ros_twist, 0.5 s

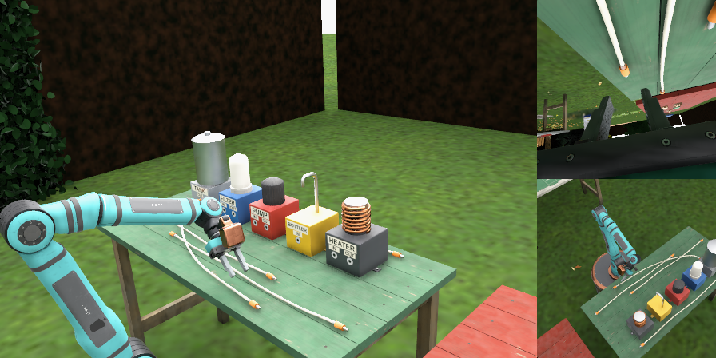R 345 -243 97, -20 -71 -68, 96 -27 0, 40. Camera -645 -1195 882, 73 59 -33, 61 -79 -7

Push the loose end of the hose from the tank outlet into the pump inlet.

twist: {linear: {x: -0.025, y: -0.076, z: -0.069}, angular: {x: 0.00, y: 0.00, z: 0.00}}
gripper: {position: 0.036}
